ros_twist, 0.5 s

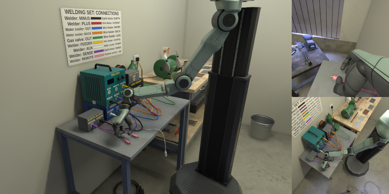R 588 -279 840, 3 44 -90, 100 -6 0, 14, tips 22 33 129, 23 79 130, 8 53 90, -14 48 80. Base. Camera 1244 469 1480, -69 -63 -37, -67 74 0

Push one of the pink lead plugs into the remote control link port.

twist: {linear: {x: -0.002, y: 0.002, z: -0.043}, angular: {x: 0.00, y: 0.00, z: 0.00}}
gripper: {position: 0.014}
thumb: {thumb_x: 0.000, thumb_y: 0.000, thumb_z: 0.000}
index: {index_x: 0.000, index_y: 0.000, index_z: 0.000}
middle: {middle_x: 0.000, middle_y: 0.000, middle_z: 0.000}
ring: {ring_x: 0.000, ring_y: 0.000, ring_z: 0.000}
cmd_vel: {linear: {x: 0.000, y: 0.000}, angular: {z: 0.000}}
